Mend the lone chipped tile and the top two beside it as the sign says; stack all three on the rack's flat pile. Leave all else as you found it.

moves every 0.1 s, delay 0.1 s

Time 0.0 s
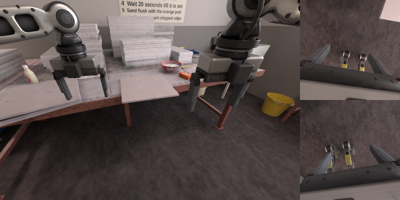C534 R540548310500600500599500516110e605505282 L446555333500600500599500516110e402510277 E491534

hold
R500499500 L500498500
R500495500e500495500 L500495500e500495500
R500489500e500488500 L500489500e500489500
R500483500e500483500 L500484500e500483500
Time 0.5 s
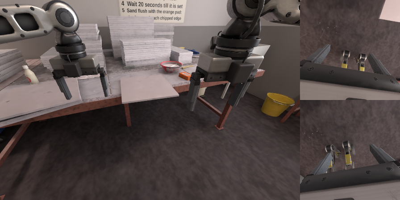C535 R540548310500600500599500516110e605505282 L446554333500600500599500515110e402511277 E491534

R500479500e500480500 L500480500e500480500
R500476500e499478500 L500475500e501478500
R500475500e499478500 L500474500e501478500
R500477500e500479500 L500477500e501479500
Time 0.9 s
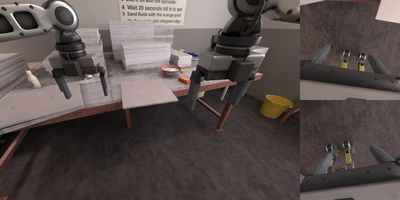C534 R540547310500600500599500516110e605505282 L446553333500600500599500515110e402511277 E491534

R500479500e500480500 L500480500e500479500
R500480500e500480500 L500480500e500479500
R500481500e500480500 L500481500e500480500
R500480500e500480500 L500480500e500480500
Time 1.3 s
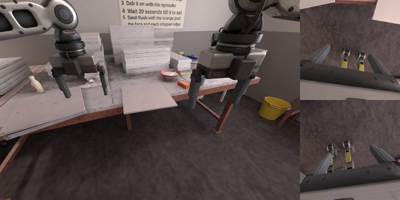C534 R540546310500600500599500516110e605505282 L446553333500600500599500515110e402510277 E491534

R500480500e500480500 L500481500e500481500
R500481500e500480500 L500481500e500481500
R500481500e500480500 L500480500e500480500
R500481500e500480500 L500480500e500480500
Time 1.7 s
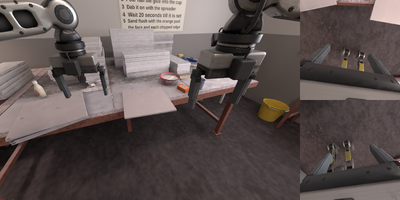C534 R540546310500600500599500516110e605505282 L446553333500600500599500515110e402510277 E491534

R500480500e500480500 L500480500e500480500
R500480500e500480500 L500480500e500480500
R500480500e500480501 L500480500e500480500
R500480500e500480501 L500480500e500480500
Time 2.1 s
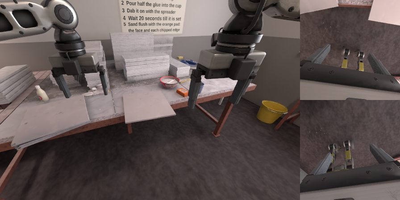C534 R540546310500600500599500516110e605505282 L446553333500600500599500515110e402510277 E491534

R500480500e500480500 L500480500e500480500
R500481500e500480500 L500481500e500480500
R500480500e500479500 L500480500e500480500
R500481500e500480500 L500482500e499480500
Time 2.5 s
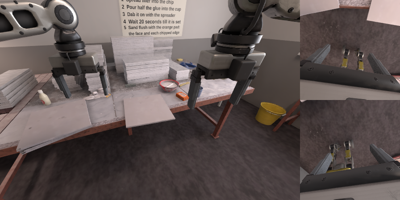C534 R540547310500600500599500516110e605505282 L446553333500600500599500515110e402511277 E491534

R500485500e501481500 L500485500e499481500
R500491500e501487500 L500490500e499487500
R500496500
hold
